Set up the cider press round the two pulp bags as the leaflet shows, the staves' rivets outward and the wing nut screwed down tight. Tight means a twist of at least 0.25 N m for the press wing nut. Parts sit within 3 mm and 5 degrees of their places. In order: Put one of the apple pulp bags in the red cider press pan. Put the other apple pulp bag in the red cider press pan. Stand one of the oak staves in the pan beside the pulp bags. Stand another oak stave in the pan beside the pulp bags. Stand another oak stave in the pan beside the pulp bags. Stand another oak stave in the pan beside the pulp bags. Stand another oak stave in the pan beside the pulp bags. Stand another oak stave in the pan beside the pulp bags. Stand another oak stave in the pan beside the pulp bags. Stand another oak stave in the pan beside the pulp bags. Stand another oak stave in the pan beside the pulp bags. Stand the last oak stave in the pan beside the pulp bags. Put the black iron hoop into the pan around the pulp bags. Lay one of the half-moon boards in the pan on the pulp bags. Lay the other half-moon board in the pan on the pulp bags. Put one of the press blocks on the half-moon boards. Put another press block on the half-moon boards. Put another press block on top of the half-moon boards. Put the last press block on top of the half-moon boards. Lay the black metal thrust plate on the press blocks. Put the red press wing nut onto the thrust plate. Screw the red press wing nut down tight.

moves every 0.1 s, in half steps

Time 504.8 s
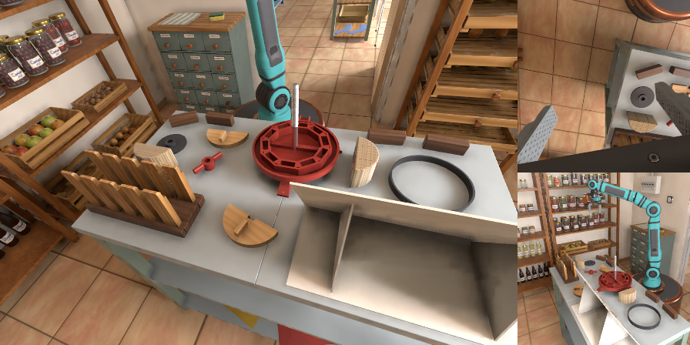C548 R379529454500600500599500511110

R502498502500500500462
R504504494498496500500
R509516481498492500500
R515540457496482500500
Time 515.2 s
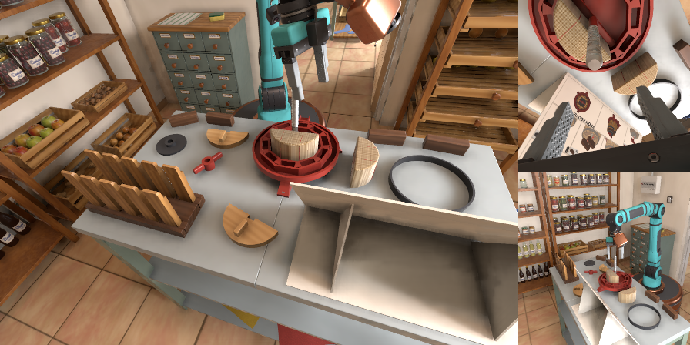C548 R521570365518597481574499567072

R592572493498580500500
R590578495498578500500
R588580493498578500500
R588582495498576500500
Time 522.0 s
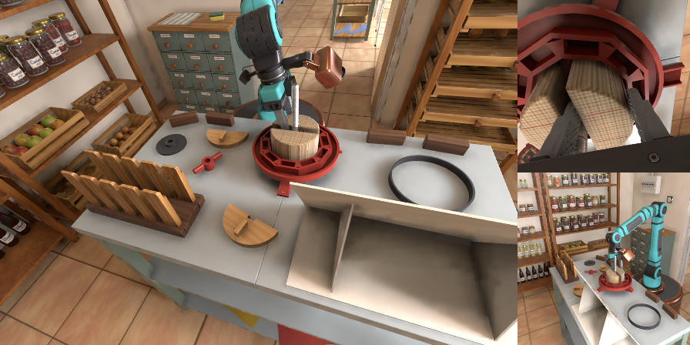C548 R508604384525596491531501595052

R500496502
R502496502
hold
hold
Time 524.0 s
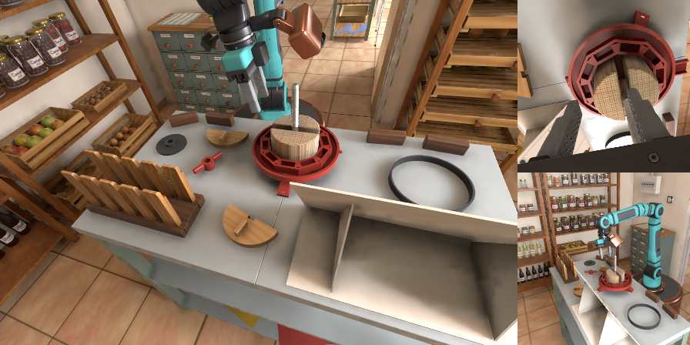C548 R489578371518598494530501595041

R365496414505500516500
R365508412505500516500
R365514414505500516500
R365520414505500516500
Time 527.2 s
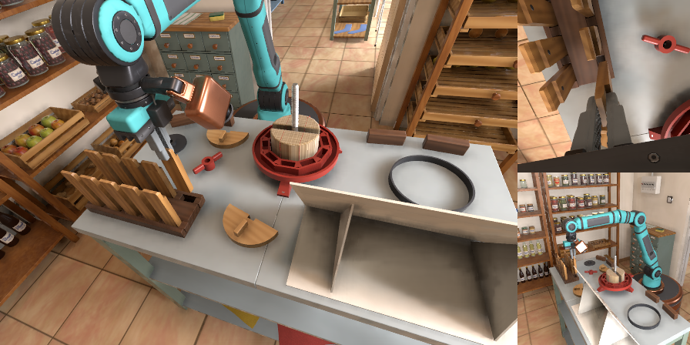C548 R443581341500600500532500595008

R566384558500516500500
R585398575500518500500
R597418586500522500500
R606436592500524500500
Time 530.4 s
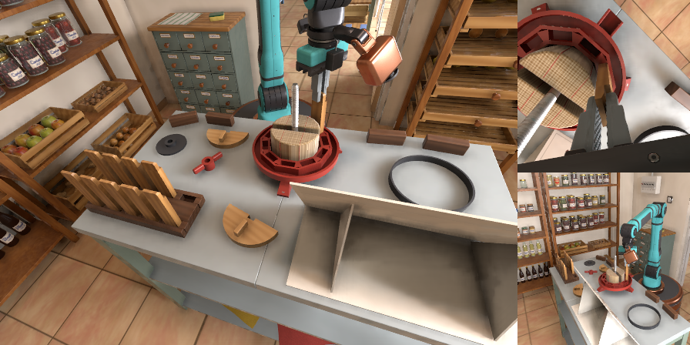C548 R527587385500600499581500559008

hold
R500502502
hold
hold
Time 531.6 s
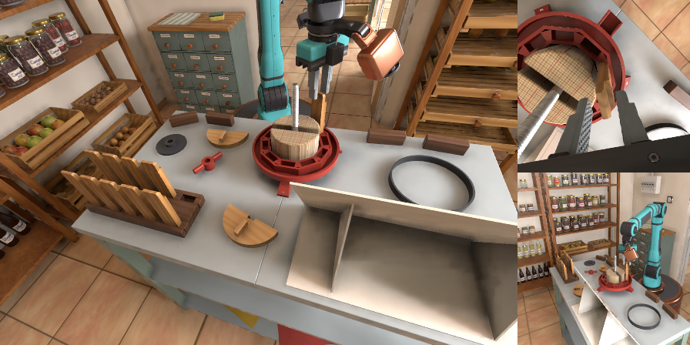C548 R527582385500600499581500559028

R467390488500494500500
R434386474500488500500
R399406460500482500500
R373438449500478500500
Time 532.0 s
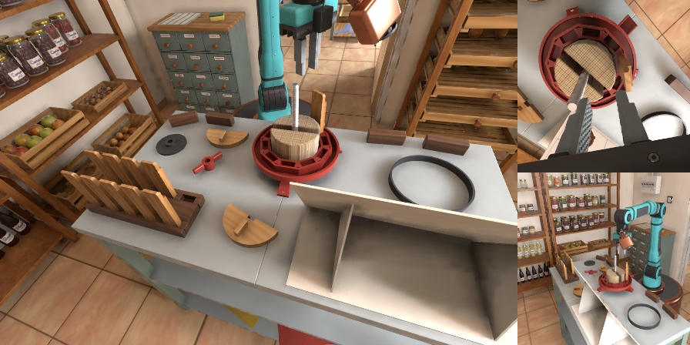C548 R516565380500600499576500565028

R356470444500474500500
R350496441500474500500
R348514441500472502500
R350526441500474502500
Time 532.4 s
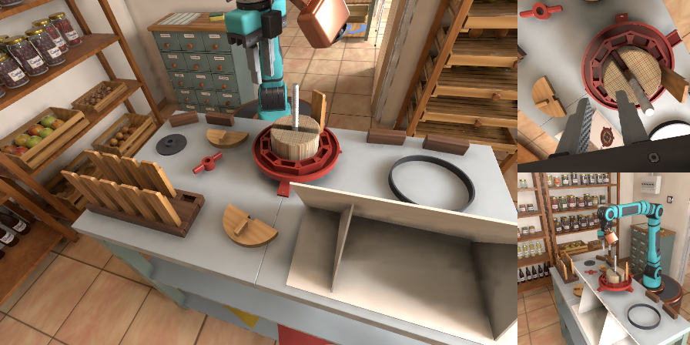C548 R491564370501600499565500576028

R350534443500474502500
R352538443500474502500
R352542443500474502500
R354546441500472502500
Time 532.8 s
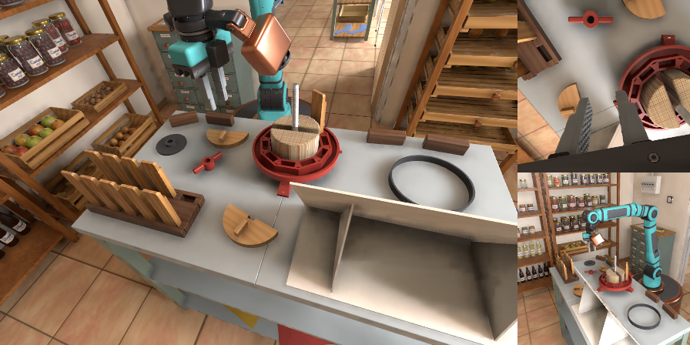C548 R467570360501600500553500585028

R354548441500474502500
R356550442500474502500
R358552444500474502500
R363554446500474502500
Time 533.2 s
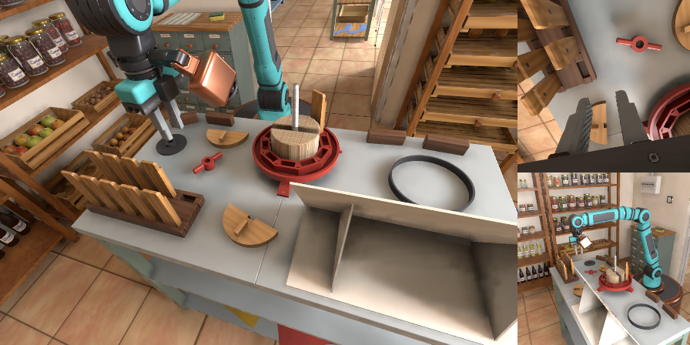C548 R443579350501600500539499592028

R383552453498478502500
R414546467498484502500
R451532481
R478516493500496502500
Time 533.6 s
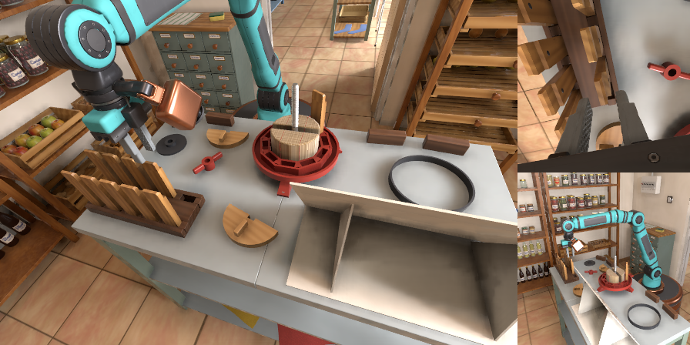C548 R428587344501600500531500595028

R494506498
hold
hold
hold
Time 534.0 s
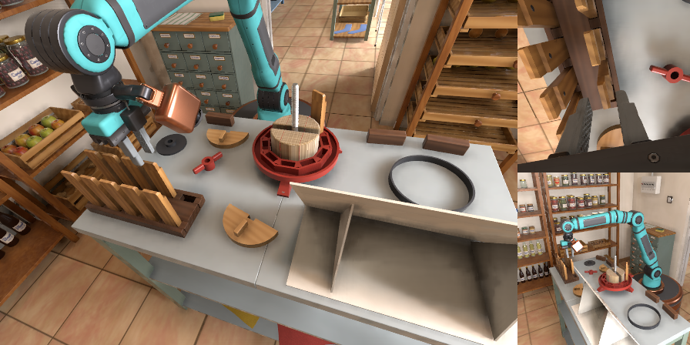C548 R428587344500600500531500595028

hold
hold
R504496502
hold
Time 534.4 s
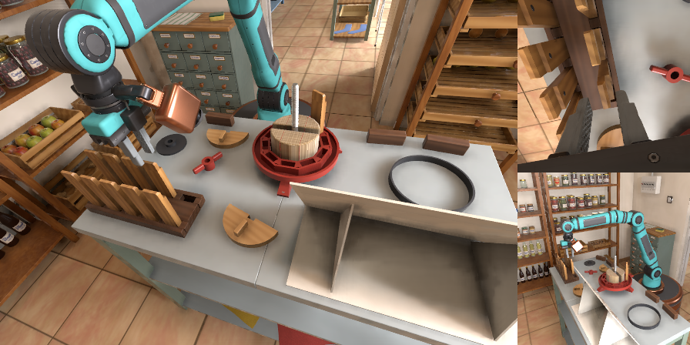C548 R428587344500600500531500595028

hold
hold
hold
R500516502
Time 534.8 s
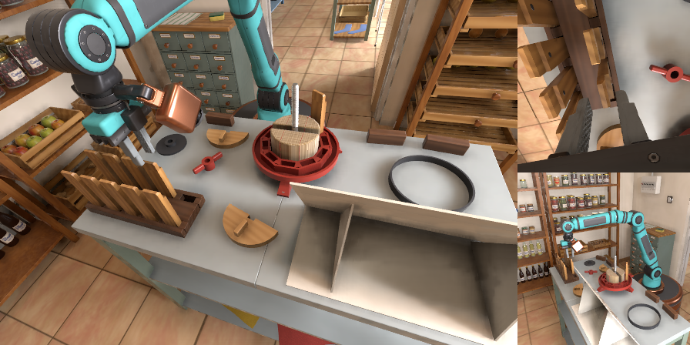C548 R428587344500600500531500595028

R500536504
R500548504
R502542504
R502524502
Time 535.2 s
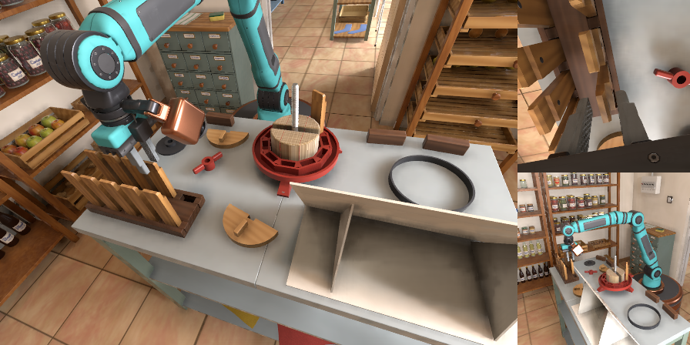C548 R428595344500600500531500595028

hold
hold
hold
R502496502500500500472
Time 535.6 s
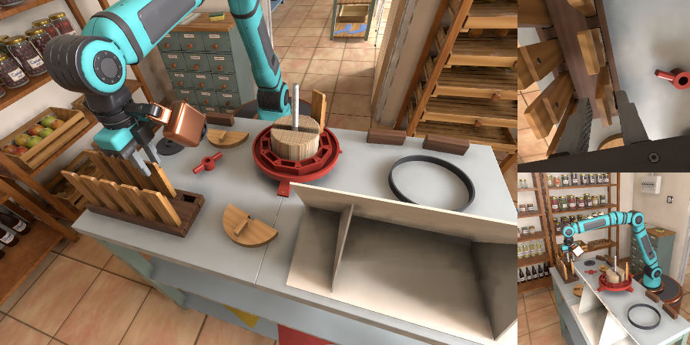C548 R428596344500600500531500595026

hold
hold
hold
R502488502
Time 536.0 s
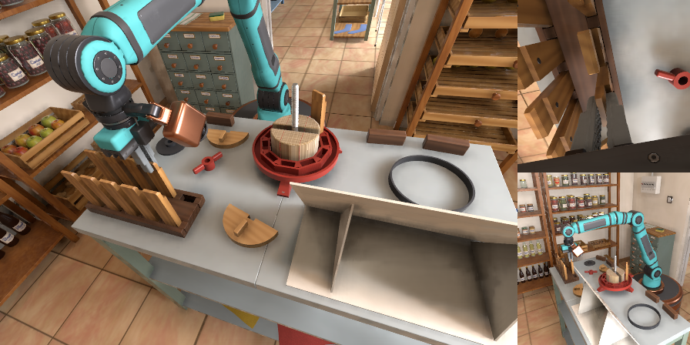C548 R428595344500600500531500595008

R502472502
R508444502500502502500
R516412503500504502500
R540392506500512500500
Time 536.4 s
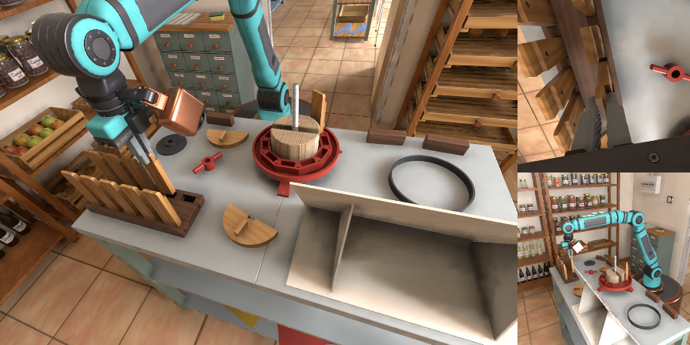C548 R429589344500600500531500595008

R569388508500522500500
R599402510500532500500
R621422511500540500500
R633440510500542500500
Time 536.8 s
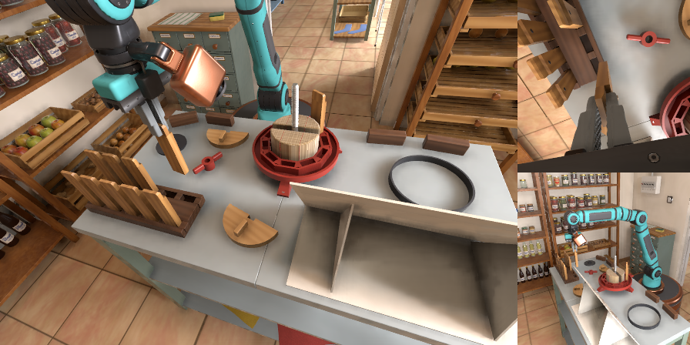C548 R445571345499600500549500587008

R639454512498544500500
R641464512500546500500
R641470516500546498500
R641474518500546498500
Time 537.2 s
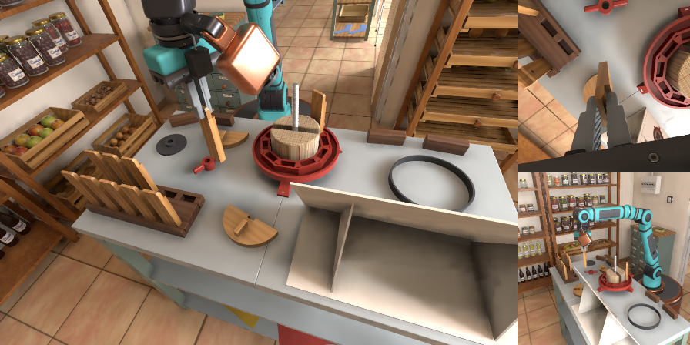C548 R469565347499600501570500571008

R641478520498546498500
R642476526498548500500
R640476532498548500500
R639476540500548500500
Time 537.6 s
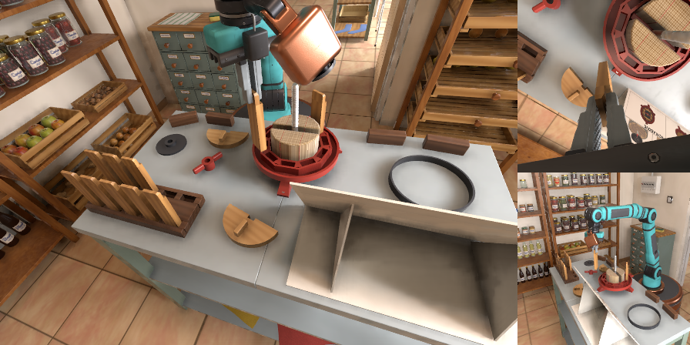C548 R492561351499600500587501549008

R635476548500546498500
R630476560500546498500
R624480571500546498500
R617492579500544500500
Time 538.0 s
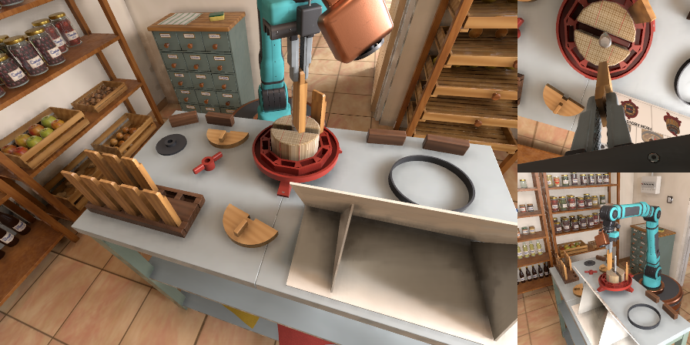C548 R511558359500600500596500527008

R609516582500542500500
R592550573500536500500
R572584558500528498500
R544598537500518498500
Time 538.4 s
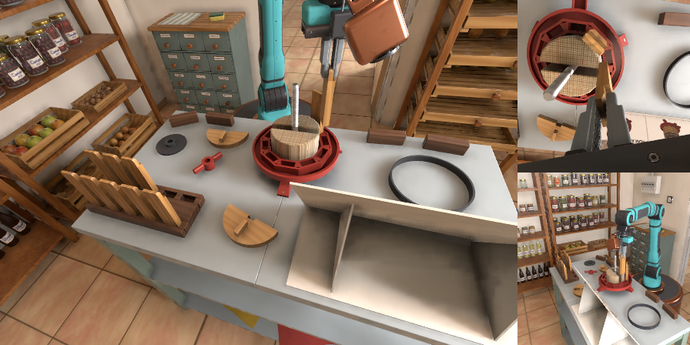C548 R529567373499600500600501503008

R523588521500510498500
R509558510
hold
R500506502
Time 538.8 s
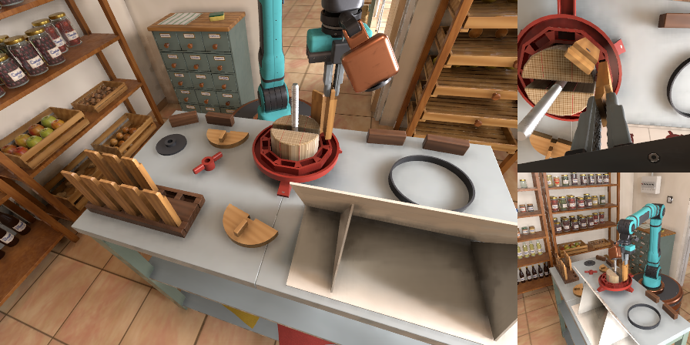C548 R531577374500600500600500500008

hold
hold
hold
hold
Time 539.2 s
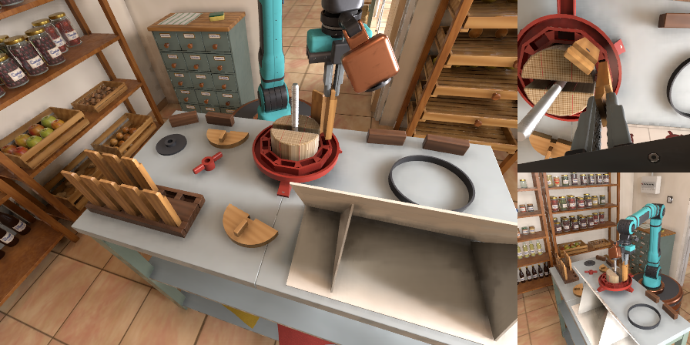C548 R531577374500600500600500500008

R496498502
hold
hold
hold
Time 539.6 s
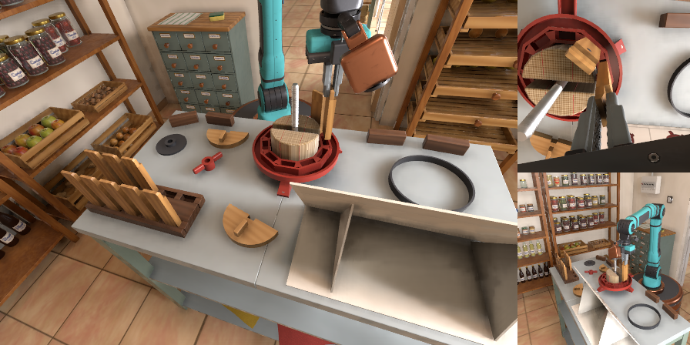C548 R531578374500600500600500500008

hold
R498508502
R496520502498500500500
R496526502
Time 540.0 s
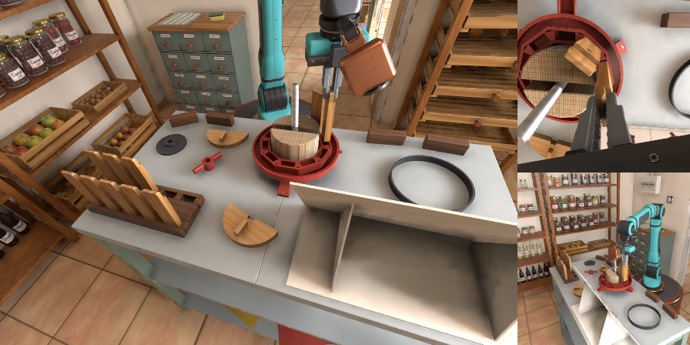C548 R531580374500600500600500500008

R496526502
R498528502
R500530502
R500528502
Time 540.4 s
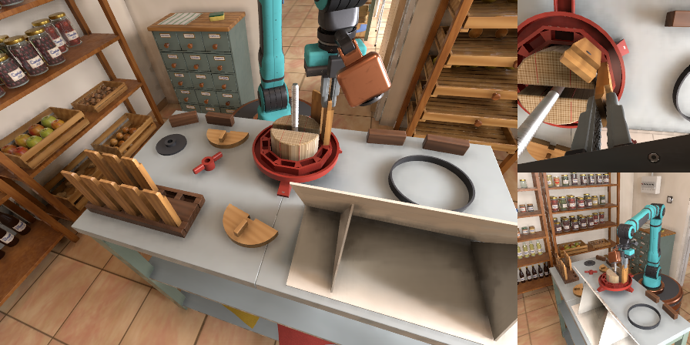C548 R530585374500600499600500500008

R500522502
hold
hold
hold
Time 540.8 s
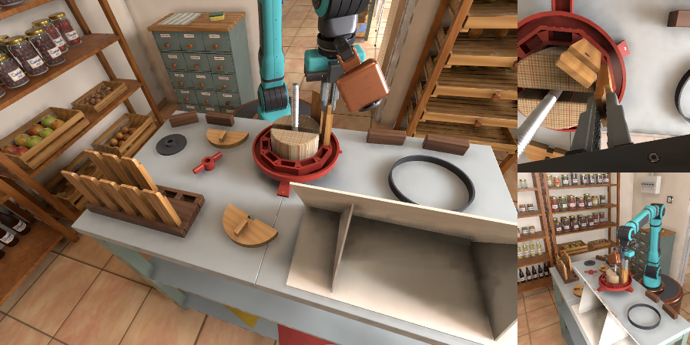C548 R530587374500600499600500500008

R500502500500500500520
hold
hold
hold
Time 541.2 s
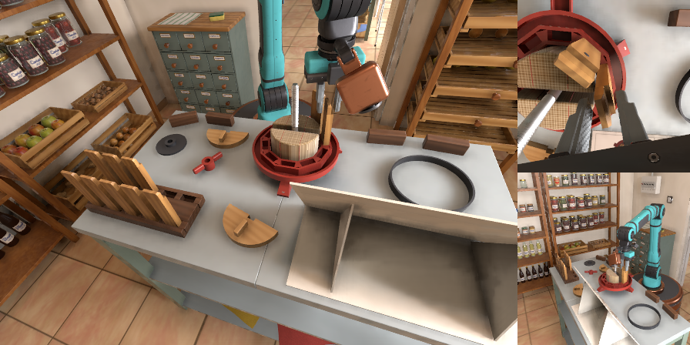C548 R530588374500600500600500500028

R498486502
R498470502
R496442500
R492414498500498500500
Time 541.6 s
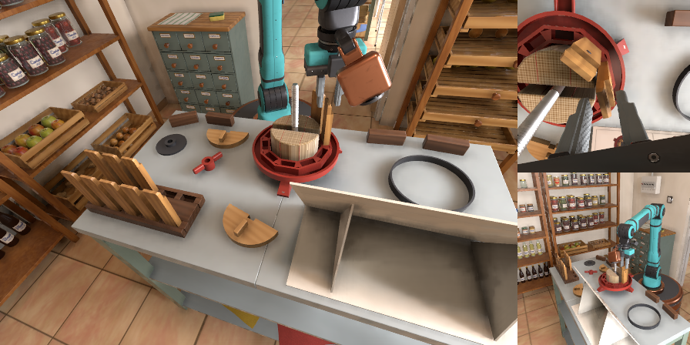C548 R530582374500600499600500500028

R475398483500490500500
R450396463500478500500
R422416440500468500500
R401446426500460500500
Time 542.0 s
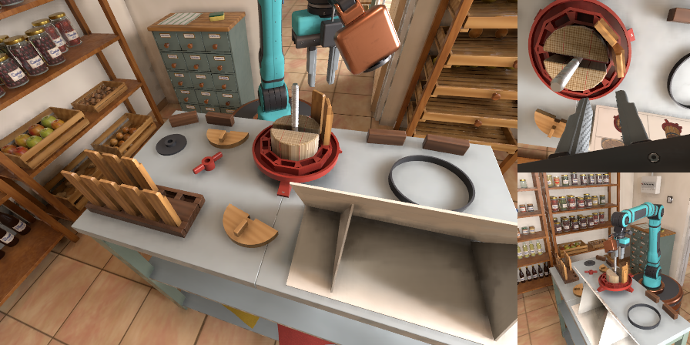C548 R524567369500600499599500510028

R389478416502454500500
R383500413500452500500
R383516413500452500500
R383524415500452502500
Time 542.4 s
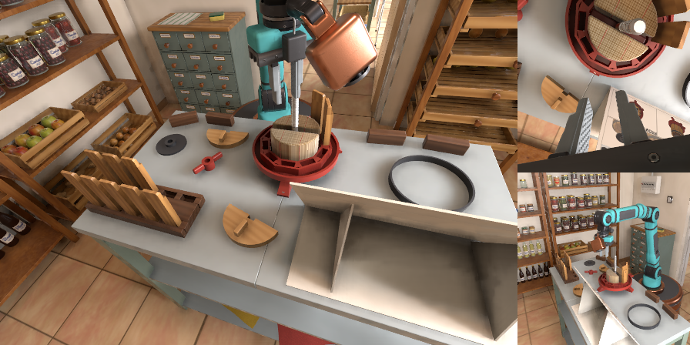C548 R503566352501600500592499540028

R383528417500452502500
R381530419500452502500
R379530423500452500500
R378530429498452500500
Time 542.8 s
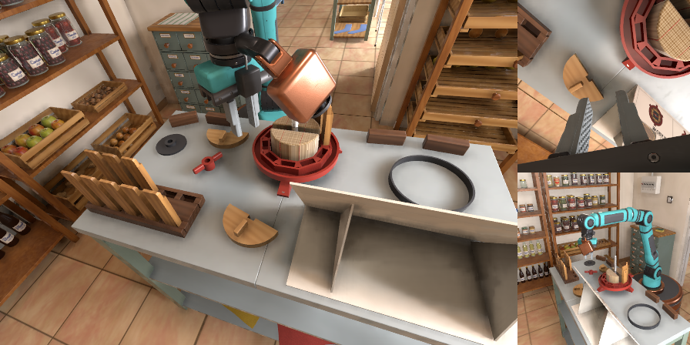C548 R483571338501600500577499564028

R374530435498452500500
R370530442498454502500
R367528452500454502500
R365528460500454502500
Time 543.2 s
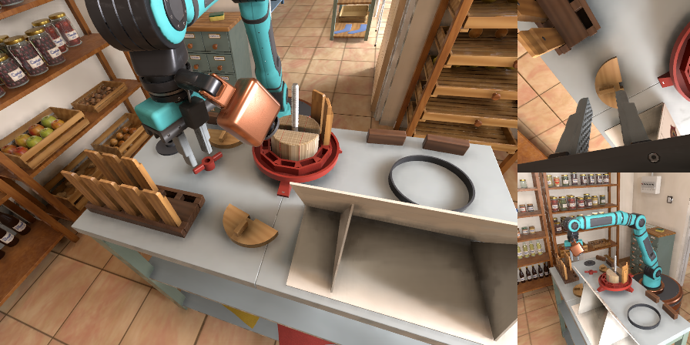C548 R464576329501600500559500580028

R364532470500454502500
R368538476500456502500
R389542481500464502500
R423542487500474502500
